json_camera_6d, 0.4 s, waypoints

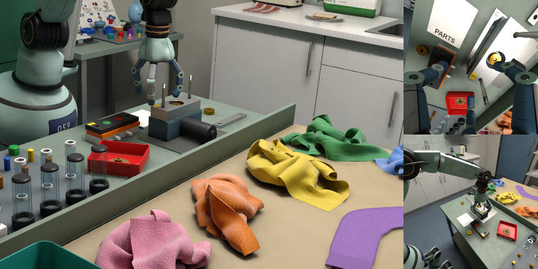R -119 -105 1509, -6 93 35, 81 25 -53, 94, tips 0 -55 146, 47 28 147, -48 28 147. Base. Camera 570, 6 -93 -36
{"arm": {"position": [-0.119, -0.105, 1.509], "rotation": [0.583, -0.255, 0.771, 0.810, 0.251, -0.530], "gripper": 0.094, "thumb": [0.000, -0.055, 0.146], "index": [0.047, 0.028, 0.147], "middle": [-0.048, 0.028, 0.147]}, "base": [0.000, 0.000, 0.000]}

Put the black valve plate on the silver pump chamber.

{"arm": {"position": [-0.206, -0.080, 1.499], "rotation": [0.583, -0.252, 0.772, 0.810, 0.254, -0.528], "gripper": 0.094, "thumb": [0.000, -0.054, 0.146], "index": [0.047, 0.028, 0.147], "middle": [-0.048, 0.028, 0.147]}, "base": [0.000, 0.000, 0.000]}
